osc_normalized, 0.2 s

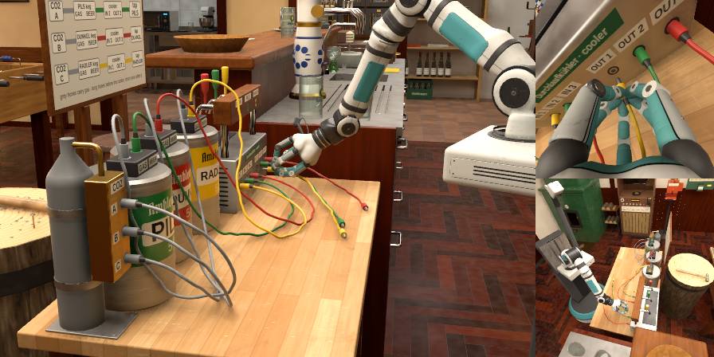R 744 0 74, 74 31 -59, -55 -21 -81, 10, tips 0 -12 143, 11 -4 143, 9 9 144, -9 9 144, -12 -4 143. Base. Camera -279 1492 547, 56 -79 -27, -82 -58 0

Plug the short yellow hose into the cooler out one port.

[0.009, 0.006, 0.001, 0.000, 0.000, 0.000, 1.00, 0.000, 0.000, 0.000, 0.000, 0.000, 0.000, 0.000, 0.000, 0.000, 0.000, 0.000, 0.000, 0.000, 0.000, 0.000, 0.000, 0.000, 0.000]
